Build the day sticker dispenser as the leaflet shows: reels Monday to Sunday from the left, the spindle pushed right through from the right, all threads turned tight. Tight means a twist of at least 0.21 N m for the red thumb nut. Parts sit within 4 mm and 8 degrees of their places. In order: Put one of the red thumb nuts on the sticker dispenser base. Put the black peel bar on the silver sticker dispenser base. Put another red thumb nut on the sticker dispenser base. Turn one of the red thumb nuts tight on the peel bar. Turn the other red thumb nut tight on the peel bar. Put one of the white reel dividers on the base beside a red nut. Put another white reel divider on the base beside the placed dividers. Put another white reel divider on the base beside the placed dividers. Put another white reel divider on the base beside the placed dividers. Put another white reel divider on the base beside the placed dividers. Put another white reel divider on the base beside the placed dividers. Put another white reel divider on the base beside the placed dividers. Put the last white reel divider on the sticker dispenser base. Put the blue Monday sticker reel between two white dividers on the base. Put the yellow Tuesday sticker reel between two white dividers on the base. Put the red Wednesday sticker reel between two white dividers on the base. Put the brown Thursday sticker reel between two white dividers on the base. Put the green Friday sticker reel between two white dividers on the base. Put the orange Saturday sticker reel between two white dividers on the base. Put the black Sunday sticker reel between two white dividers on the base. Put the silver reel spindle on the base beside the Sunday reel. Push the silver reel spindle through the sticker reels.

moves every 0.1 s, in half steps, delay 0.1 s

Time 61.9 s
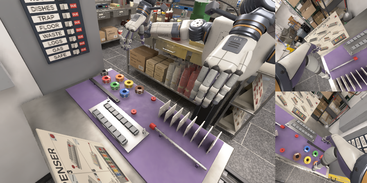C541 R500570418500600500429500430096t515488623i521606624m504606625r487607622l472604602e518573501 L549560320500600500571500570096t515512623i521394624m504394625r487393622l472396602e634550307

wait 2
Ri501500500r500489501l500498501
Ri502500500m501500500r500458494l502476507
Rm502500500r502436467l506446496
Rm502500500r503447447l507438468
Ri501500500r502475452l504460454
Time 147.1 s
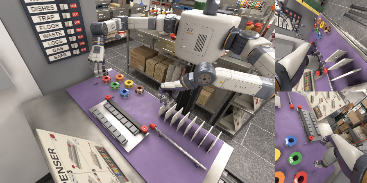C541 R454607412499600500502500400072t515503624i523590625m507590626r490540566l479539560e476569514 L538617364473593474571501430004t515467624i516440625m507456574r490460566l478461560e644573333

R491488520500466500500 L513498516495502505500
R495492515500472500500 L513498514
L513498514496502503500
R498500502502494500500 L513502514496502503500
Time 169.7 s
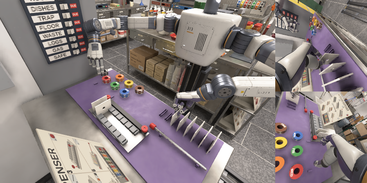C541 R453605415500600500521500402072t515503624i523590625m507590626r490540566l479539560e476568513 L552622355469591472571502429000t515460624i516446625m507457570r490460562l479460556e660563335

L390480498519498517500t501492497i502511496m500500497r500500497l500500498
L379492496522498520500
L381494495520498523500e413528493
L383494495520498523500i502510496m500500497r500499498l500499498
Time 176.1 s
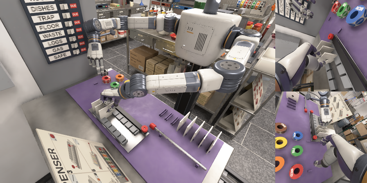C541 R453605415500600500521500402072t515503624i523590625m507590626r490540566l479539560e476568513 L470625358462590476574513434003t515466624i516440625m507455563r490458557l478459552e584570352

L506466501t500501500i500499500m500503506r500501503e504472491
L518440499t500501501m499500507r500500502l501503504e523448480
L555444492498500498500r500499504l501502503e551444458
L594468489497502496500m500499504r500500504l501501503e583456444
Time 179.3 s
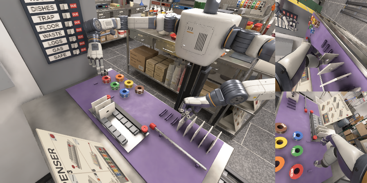C541 R453605415500600500521500402072t515503624i523590625m507590626r490540566l479539560e476568513 L561627348470591471570500429000t515460625i516444626m506456574r490460566l479461560e668559338

L494486499t501489496i502510496
L486460499503500504500m500500497r500500497
L461446499507498507500m500500497r500500497l501499497e480482493
L429456499512498512500m500500497e448486483
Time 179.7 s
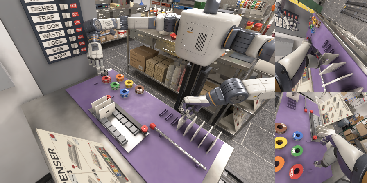C541 R453605415500600500521500402072t515503624i523590625m507590626r490540566l479539560e476568513 L559622348468591472570502429000t515459624i517445625m506456571r490460563l479461557e667558337

L402472498517498515500m500500497r500500497
L390484498520498519500m500500497r500500497l500500498
L392492497520498519500
L392490497520498519500m500500497r500499497l500500498
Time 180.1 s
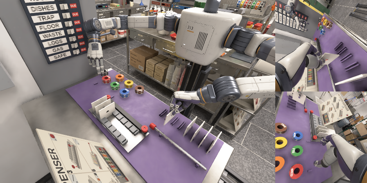C541 R453605415500600500521500402072t515503624i523590625m507590626r490540566l479539560e476567513 L539616348460590482570518431000t515459624i517445625m506456567r491460559l479460554e652560333

L392488497520496521500
L392488497518496521500m500500497l500499498e422546498
L392490497518498519500e417548503
L390490498518498519500m500499498r499499499e416556509
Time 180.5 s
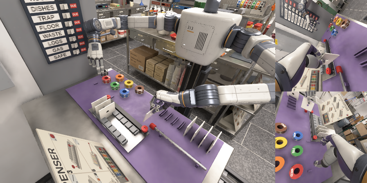C541 R453605415499600500521500402072t515503624i523590625m507590626r490540566l479539560e476568513 L517614348448585493568536436000t515459624i517445625m506456564r491459557l479460552e635569332

L392490497518498519500e418562517
L392490497518496521500r499499499l500499499e411564524
L396496499518496519500e410564533
L398510500518496519500e410568543
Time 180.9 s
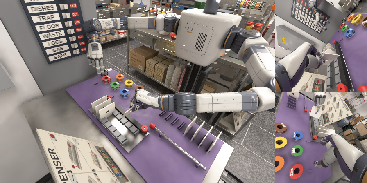C541 R453605415500600500521500402072t515503624i523590625m507590626r490540566l479539560e476568513 L495612348438578503563552443000t515459624i517445625m506455563r490458556l478459551e617581337

L421526500513498516500e425564544
L451540499508498509500e450560540
L479538498503498504500
L494524499
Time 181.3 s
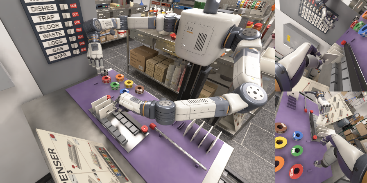C541 R453605415500600500521500402072t515503624i523590625m507590626r490540566l479539560e476568513 L481617348432573508559562448000t515459624i517445625m506455563r490458556l478458551e606592345

L500508500500500502500
hold
L500502500
hold
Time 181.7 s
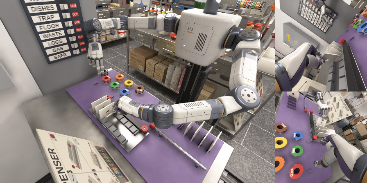C541 R453605415500600500521500402072t515503624i523590625m507590626r490540566l479539560e476568513 L481619348431572509559562449000t515459624i517445625m506455563r490458556l478458551e606594345

hold
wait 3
L502508498496502499500
L503516495493504497500t502490497r500499500
L503516495493504497500
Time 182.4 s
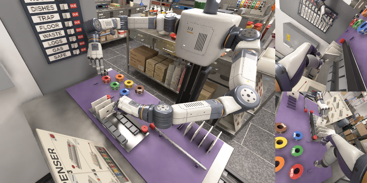C541 R453605415500600500521500402072t515503624i523590625m507590626r490540566l479539560e476568513 L481620348432573508559561447000t515459624i517445625m506455563r490458556l478458551e605594346

L502510498
L502506500
L502506500
L502506498
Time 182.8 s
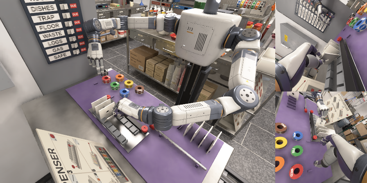C541 R453605415500600500521500402072t515503624i523590625m507590626r490540566l479539560e476568513 L481622347432573507559559445000t516459625i517445625m506455563r490457556l478458550e605594346

L502504498
L502504498
L504504497
hold
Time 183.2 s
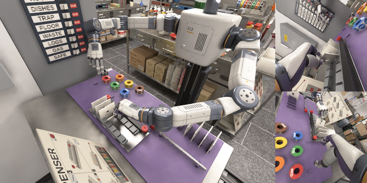C541 R453605415500600500521500402072t515503624i523590625m507590626r490540566l479539560e476568513 L482623347432573507559559445000t516459625i517445625m506455563r490457556l478458550e605595346

L500502500498500498500
L493498507490500492500
L488492512482500481500
L485490517477500476500
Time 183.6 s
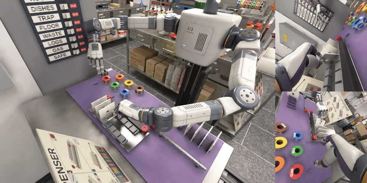C541 R453605415500600500521500402072t515503624i523590625m507590626r490540566l479539560e476568513 L481623347435576504561555443000t516459625i517445625m506455563r490457556l478458550e604590345

L483494517475500474500
L483496517473500476500e465424496
L485498517475500476500e462424503
L490500510485500484500e474450505
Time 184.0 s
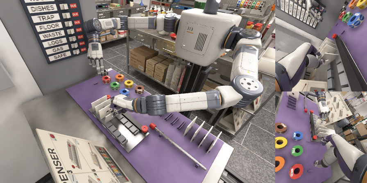C541 R453605415500600500521500402072t515503624i523590625m507590626r490540566l479539560e476568513 L478622350449585490568533435000t516459625i517445625m506455563r490457556l478458550e597576344

L494502503493500493500
L500502498
hold
hold
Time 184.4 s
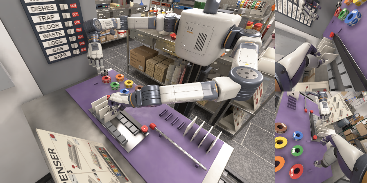C541 R453605416500600500521500402072t515503624i523590625m507590626r490540566l479539560e476568513 L478622351453587485570526433000t516458625i517444625m506455563r490457556l478458550e596573344

L493504505492500491500
L488506510485500484500
L486510513482500481500
L489510508485500484500
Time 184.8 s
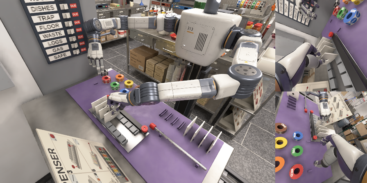C541 R453605415500600500521500402072t515503624i523590625m507590626r490540566l479539560e476568513 L477623352459589480571518432000t516458624i517444625m506455563r490457556l478458550e591568346

L493506505490500492500
L498502500495500497500
L502502500
hold
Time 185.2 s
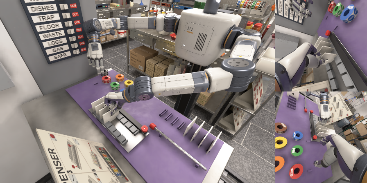C541 R453605415500600500521500402072t515503624i523590625m507590626r490540566l479539560e476568513 L476624352464590475572510431000t516458625i517444625m506455563r490457556l478458550e588566348

hold
hold
Lt501495498i500505498
Lt501500500i500501500
Lt500502500i500498500
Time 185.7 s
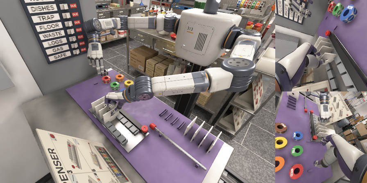C541 R453605415500600500521500402072t515503624i523590625m507590626r490540566l479539560e476568513 L476624353464590475572510431000t515459625i516444625m506455563r490457556l478458550e588566348

Lt500504500i500496500
Lt500508500i499494500m500500502r500501502l500501501
Lt500508500i499494500m500499504r500503503l501502505
Lt500505500i500499500m500501505r500502506l500501504
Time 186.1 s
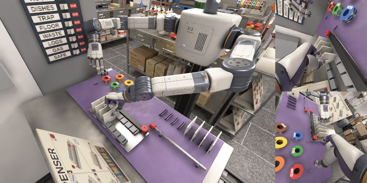C541 R453605415500600500521500402072t515503624i523590625m507590626r490540566l479539560e476568513 L476625352464590475572510431005t515466625i516438625m506455564r490459557l478459552e588566348

Li500501500m500502507r500501504l501502504
L502482500m500502506l500501504
L510452498m500499504r500499504l501501504
Re500498500 L536438495m500500502l500499503e538448475
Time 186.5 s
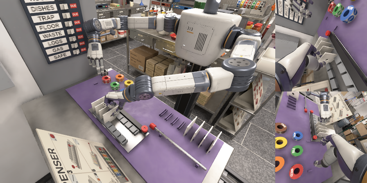C541 R453605415500600500521500402072t515503624i523590625m507590626r490540566l479539560e476568513 L476621352464590475572510431005t515468625i516439625m506456572r490459562l478461557e589564347

L575454490498500498500m500500502l501500502
L607478486r500500502l500500501
L619494484499502496500m500500502r500501501
L621502486499502496500r500501501e607470462
